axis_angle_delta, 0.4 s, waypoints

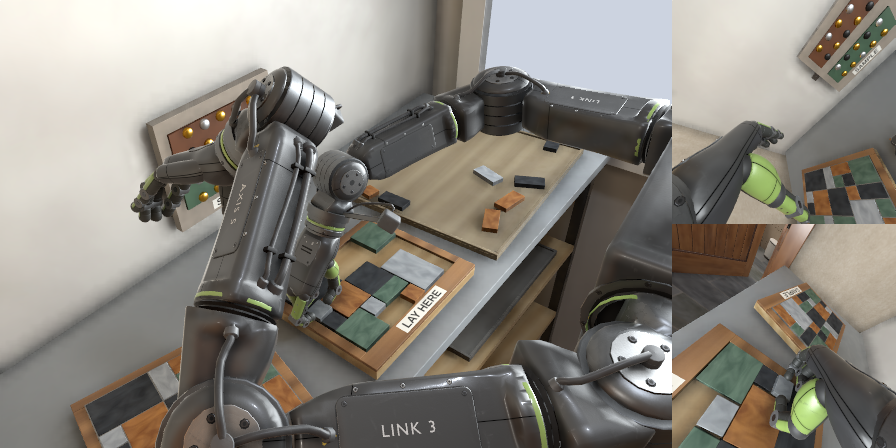R 470 113 26, -2 -8 -100, 5 100 -8, 14, tips 17 27 107, 17 66 108, 7 45 63, -10 43 56, -22 42 51. L 513 260 274, 14 30 -94, -99 0 -15, 96, tips 15 12 123, 21 -106 124, 4 -106 125, -13 -107 122, -28 -104 102. Base. Camera 45 570 701, 50 -60 -63, -80 -60 -5

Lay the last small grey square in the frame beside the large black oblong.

right position: 0.1 -0.1 1.1; gripper: 2.2; thumb: -0.1 -0.5 0.0; index: -0.1 0.6 0.0; middle: 0.0 -0.1 0.4; ring: 0.0 -0.2 0.4; little: 0.0 -0.1 0.3
left position: 0.0 0.0 0.0
base: 0.0 0.0 0.0
